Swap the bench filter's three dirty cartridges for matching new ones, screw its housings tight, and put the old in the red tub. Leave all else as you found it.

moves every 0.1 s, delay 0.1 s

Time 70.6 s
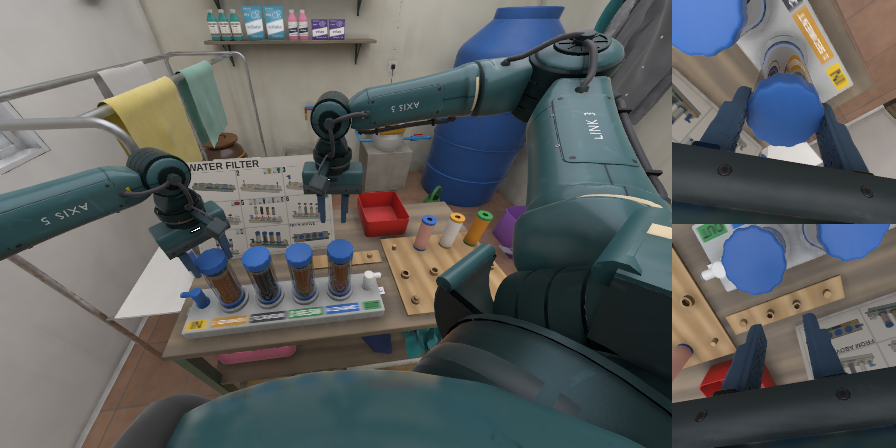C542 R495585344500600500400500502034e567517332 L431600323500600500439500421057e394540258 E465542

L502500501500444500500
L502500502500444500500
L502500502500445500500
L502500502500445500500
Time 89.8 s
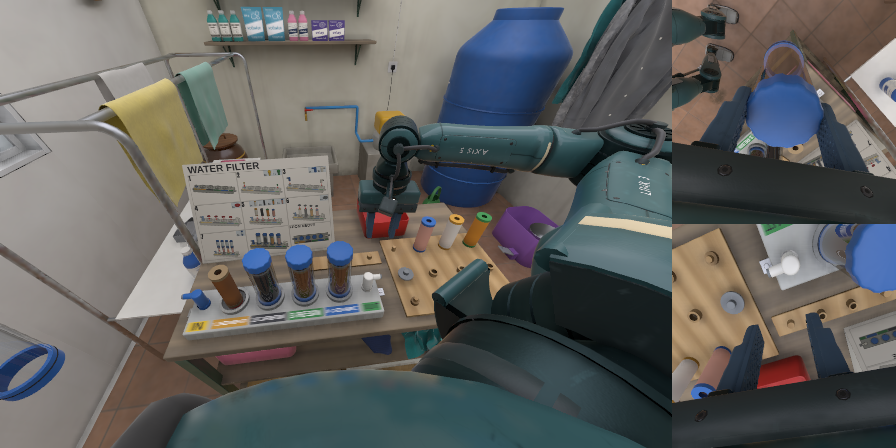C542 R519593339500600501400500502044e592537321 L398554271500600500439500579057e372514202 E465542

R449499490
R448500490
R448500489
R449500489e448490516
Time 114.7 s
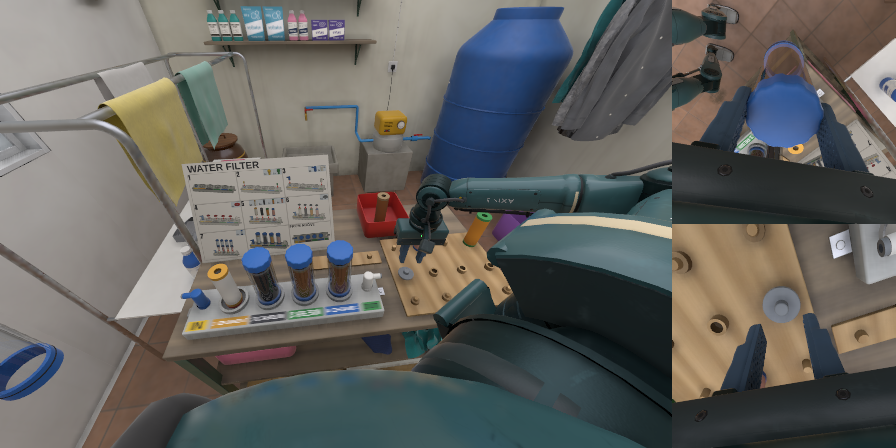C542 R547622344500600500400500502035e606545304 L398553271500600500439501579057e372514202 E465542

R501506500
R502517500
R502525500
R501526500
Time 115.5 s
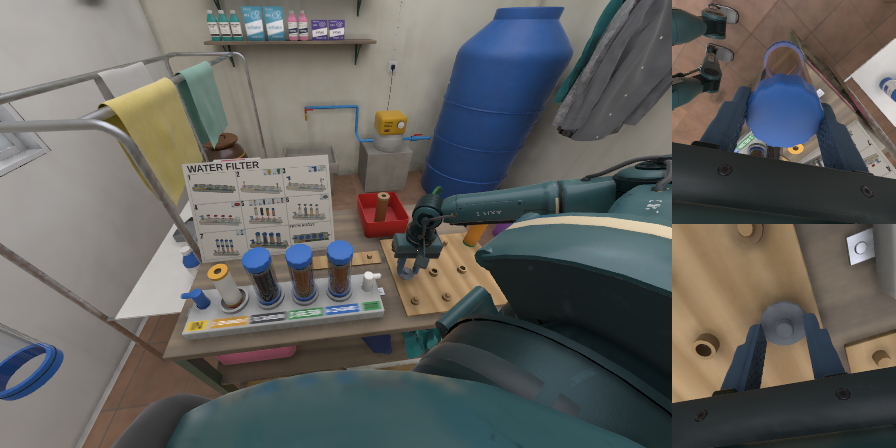C542 R548635344500600500400500502035e603545308 L398553271500600500439500579057e372514202 E465542

hold
hold
R500500500500500500466
hold
hold
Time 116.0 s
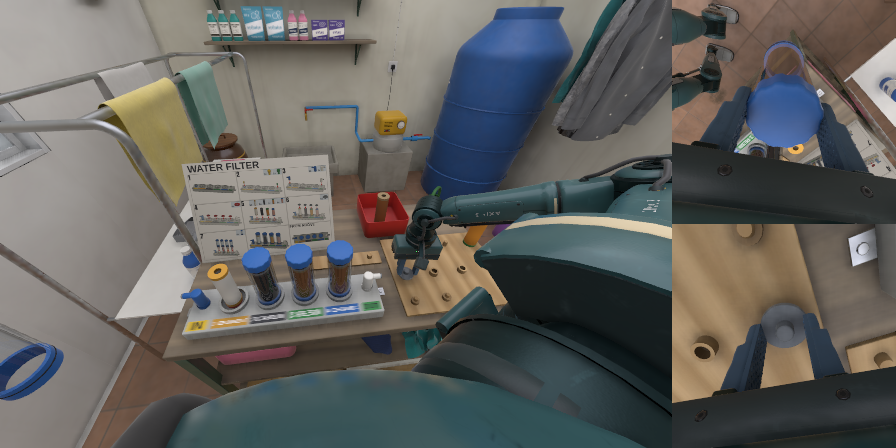C542 R548636344500600500400500502030e603545309 L398553271500600500439501579057e372514202 E465542

hold
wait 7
R500500499
hold
hold
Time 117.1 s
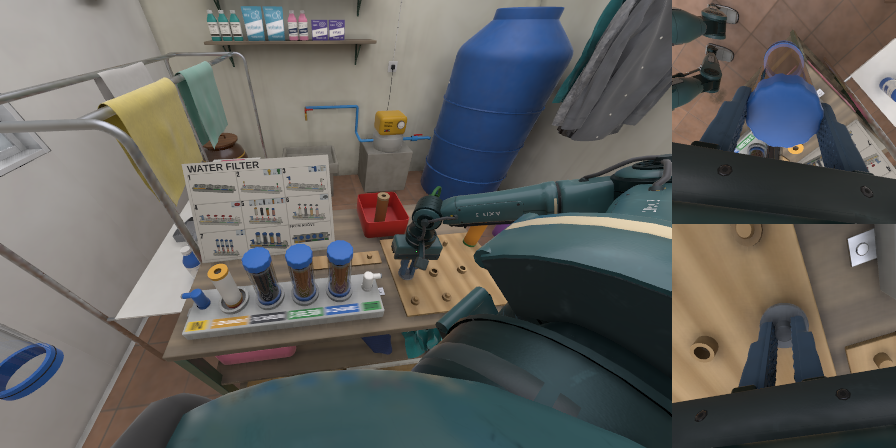C542 R548636344500600500400500502014e603545309 L398553271500600500439501579057e372514202 E465542

hold
R500485500
R500469500
R498456500
R495450500
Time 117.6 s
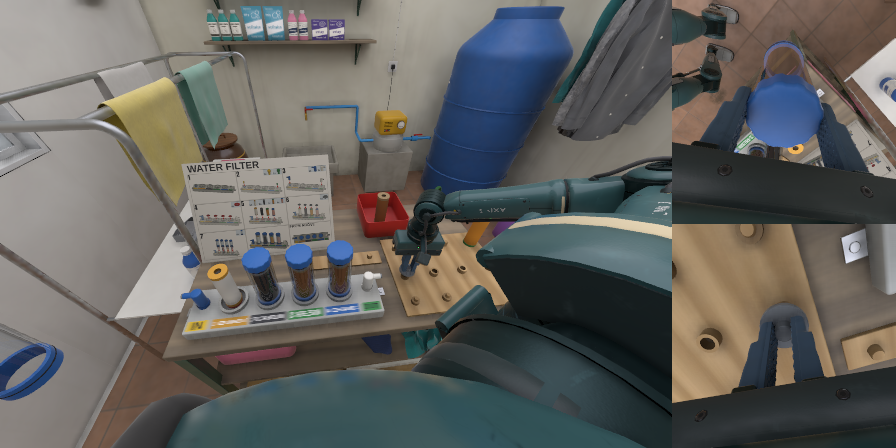C542 R548629344500600500400500502014e605545306 L398553271500600500439501579057e372514202 E465542

R490448499
R486449498
R478452497
R471455496
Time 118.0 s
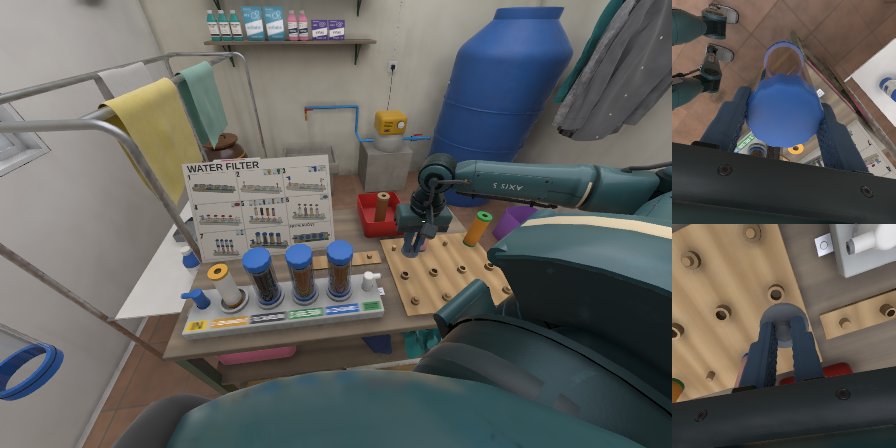C542 R545611344500600501400500502014e606544303 L398553271500600500439501579057e372514202 E465542

R464462495
R458469494
R453477494e467485536 Le500500500
R450484493499500500500
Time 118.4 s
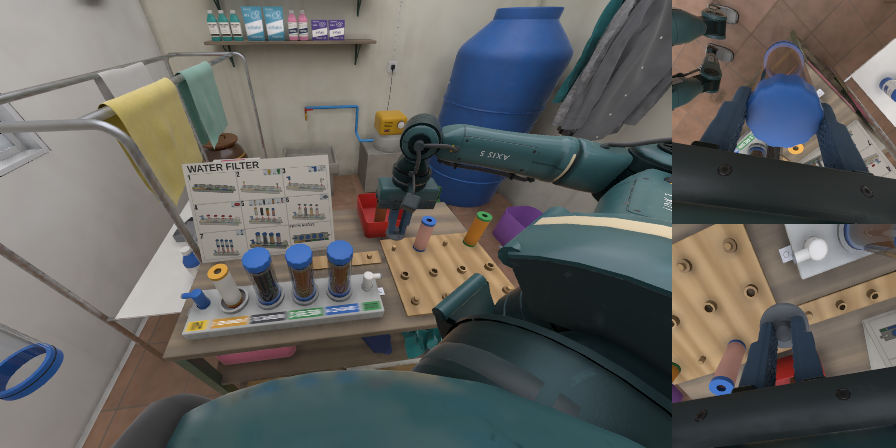C542 R530592342500600501400500503014e598542314 L398553271500600500439500579057e372514202 E465542

R449490493
R447497492
R447499492500500500500
R448500492e449488524
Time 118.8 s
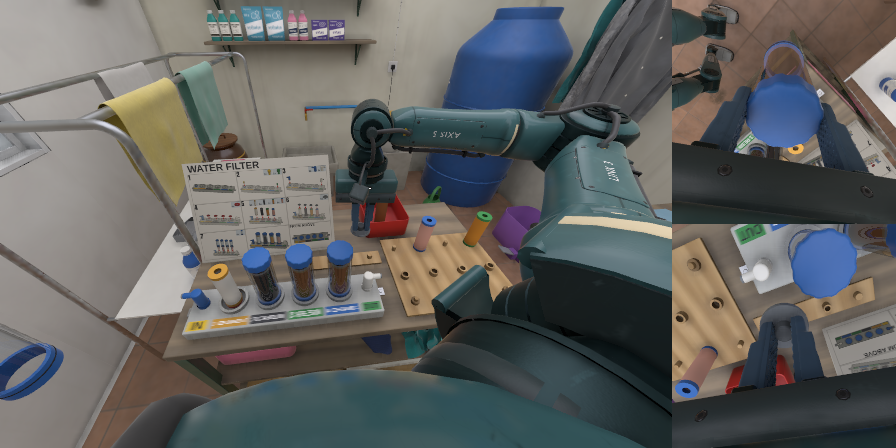C542 R511587340500600500400500502014e581535329 L398553271500600500439500579057e372514202 E465542

R448500492e450487519
R448500493
R447500493
R447500493
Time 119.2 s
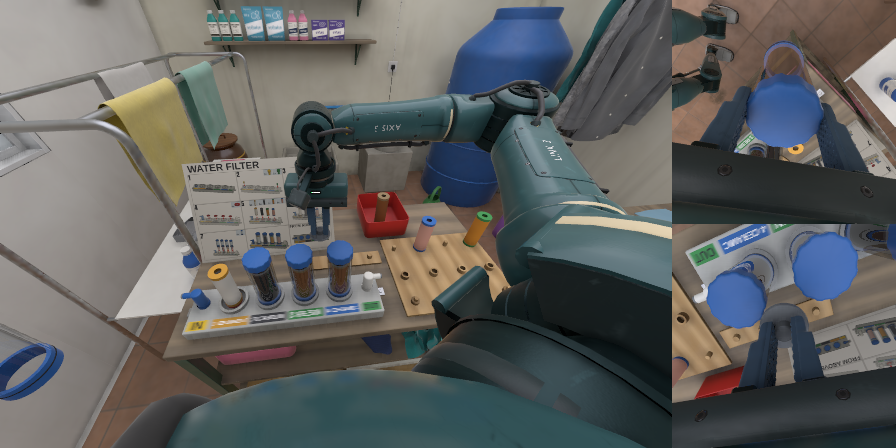C542 R488587337501600500400501502014e559530338 L398553271500600500439500579057e372514202 E465542

R447500492
R446500492
R447500493e447496496
R448500493
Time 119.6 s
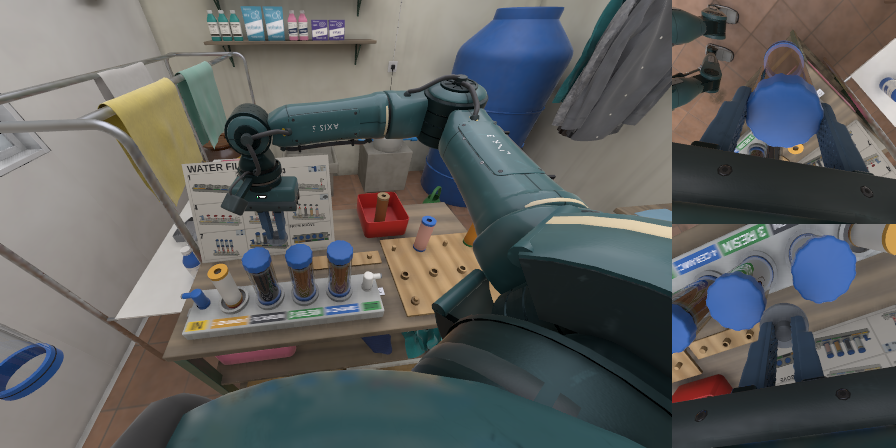C542 R463587334501600499400501502014e536529340 L398553271500600500439500579057e372514202 E465542

R448501493501500501500
R449502493
R457503495
R467504496
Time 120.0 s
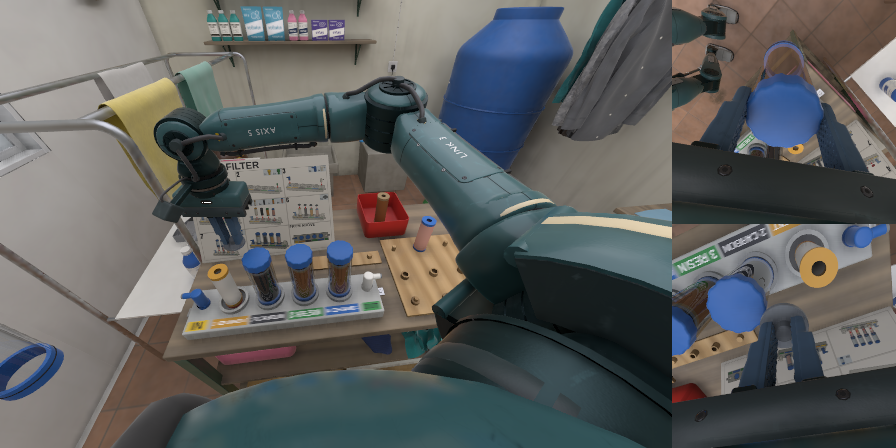C542 R441588331501600500400501503014e514529336 L398553271500600500439500579057e372514202 E465542

R482503499
hold
hold
hold
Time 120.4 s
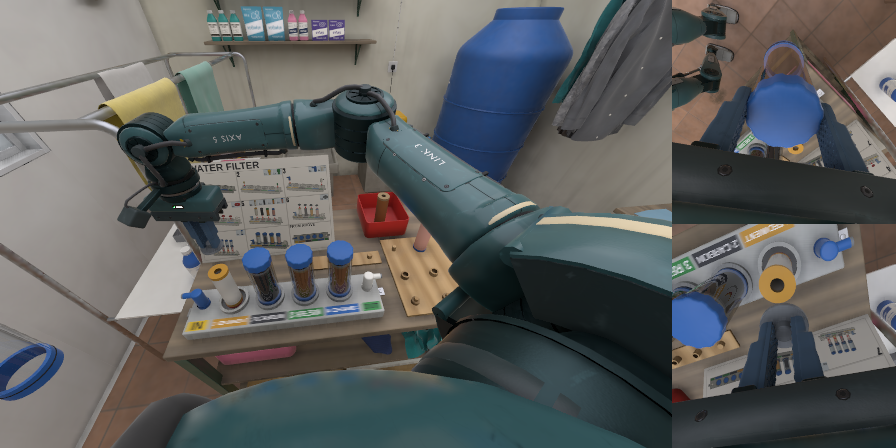C542 R432589330500600500400500502014e506531333 L398553271500600500439501579057e373514202 E465542

hold
hold
R501507492
R501514485
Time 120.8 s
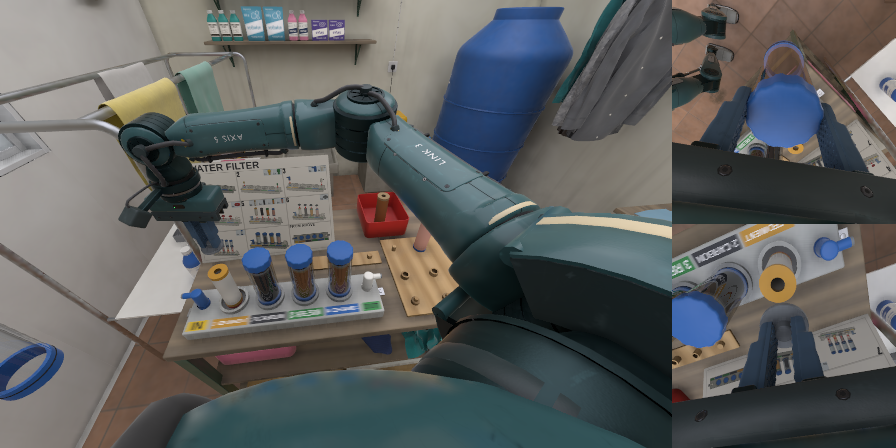C542 R432589330500600500400500502014e506531333 L398553271500600500439501579057e372514202 E465542

R501518484
R500517489
R500517494
R500517498
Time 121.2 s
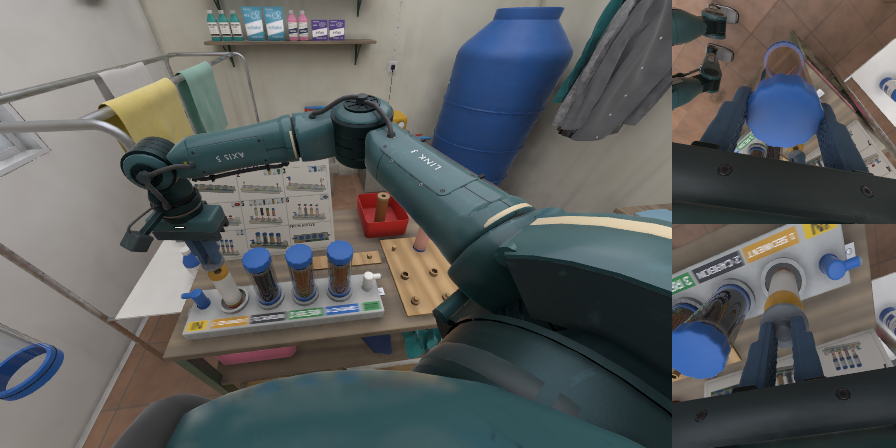C542 R432596324500600500400500502014e505533333 L398553271500600500439501579057e372514202 E465542

R500515500
R500513500
hold
R500502500
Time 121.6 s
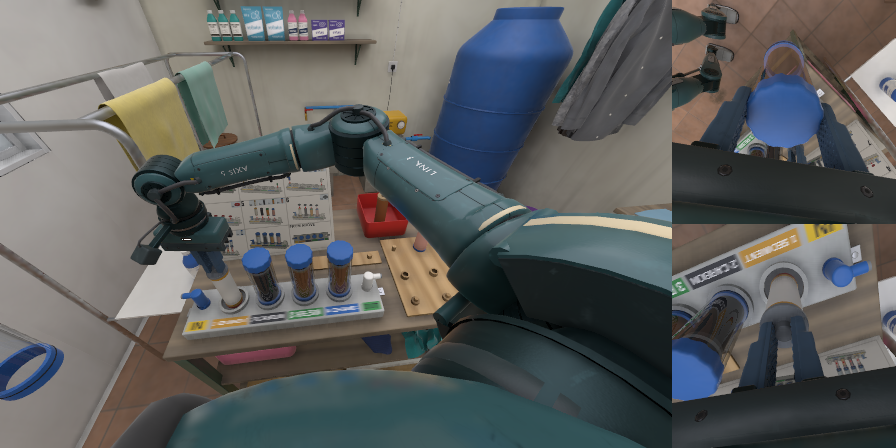C542 R432602324500600500400500502014e505537333 L398553271500600500439500579057e372514202 E465542

hold
hold
R500502500500499500516
hold
R500501500
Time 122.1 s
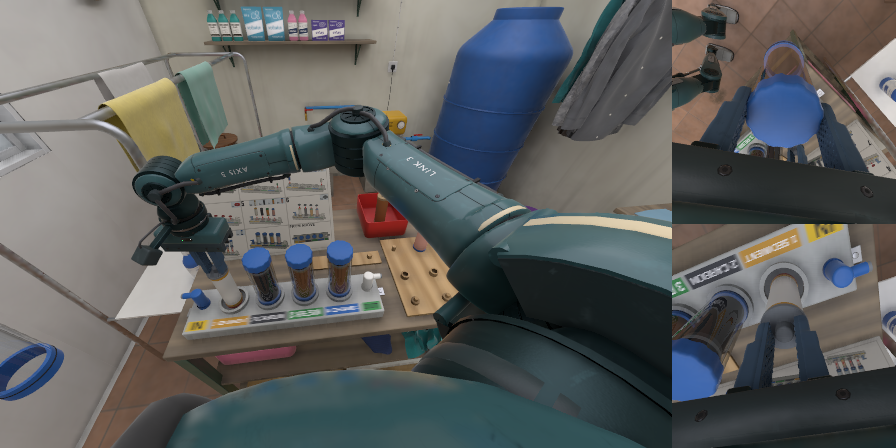C542 R432602324500600500400500502024e505537333 L398553271500600500439501579057e372514202 E465542

hold
R501492500
R501479500
R507469502 L504499507
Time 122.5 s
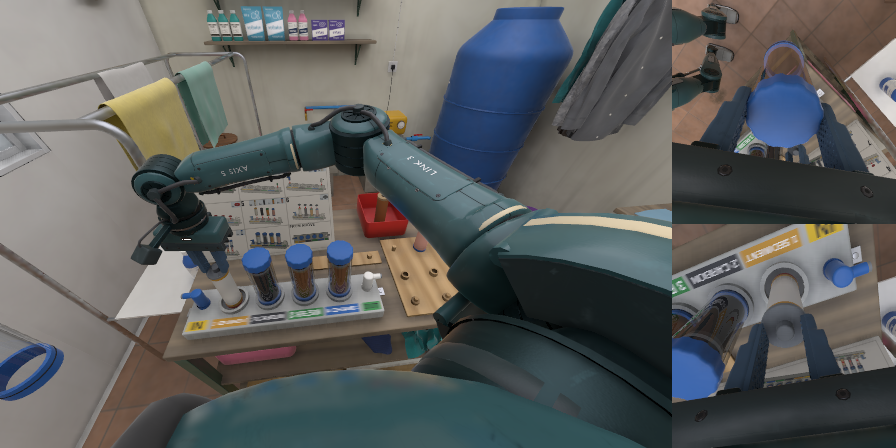C542 R432600324500600500400500502030e505537333 L398553271500600500439501579057e372514202 E465542

R518467505 L512497518
R530471508 L520496531500501501500
R541478511e541485512 L526495540
R548486512e547490512 L528496544
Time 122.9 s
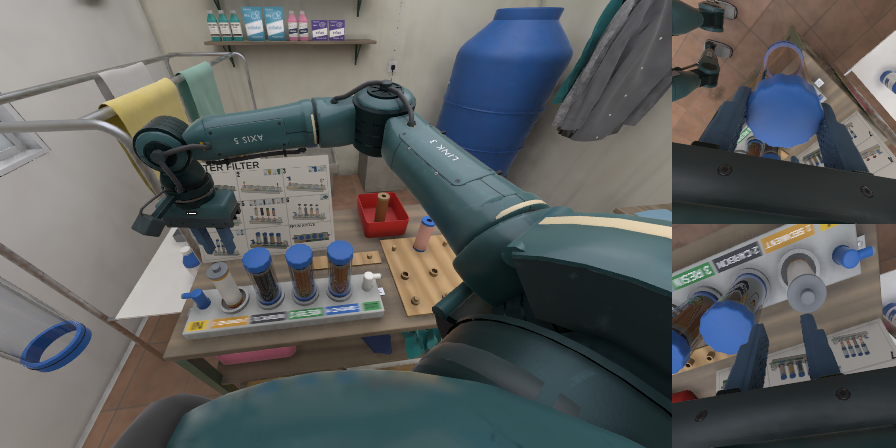C542 R441587326499600500400499502030e512530336 L404552280499600499440500580057e374512210 E465542

R550492512e549494510 L529496545
R551495512499501499504 L529496546
R552498512 L529497546
R551500513 L529500545
